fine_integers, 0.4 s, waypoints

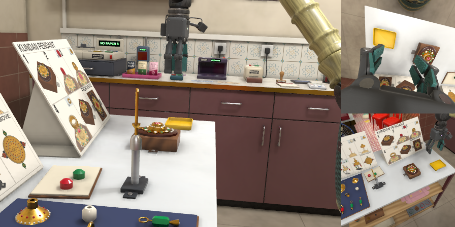R 659 -154 1046, 0 0 -100, 17 99 0, 78. Camera 642 962 1152, 2 -98 -21, -100 -3 4
65929,-15398,104643,2640,31258,18,7807

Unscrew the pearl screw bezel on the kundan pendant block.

68219,-6944,103069,11234,29314,115,5781
